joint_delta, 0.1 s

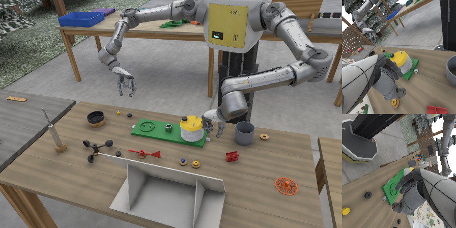R joints 43 77 -52 101 123 -57 -115, 597 -357 158, 48 21 -85, -49 87 -6, 36, tips 14 25 134, 26 77 136, 6 76 135, -11 43 71. L joints 62 54 -65 91 113 -66 -66, 621 189 137, -1 0 -100, 26 97 0, 33, tips 15 -26 134, 26 -75 135, 7 -75 136, -11 -44 71. Torso joints 792. Base. Camera 1369 546 847, -64 -50 -59, -57 82 -7

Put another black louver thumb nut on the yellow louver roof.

R535460453437498453561499t500500500m500499500r500500499 L485524504508492532529501t500500499i500500500m500500500r500500500 B500500500
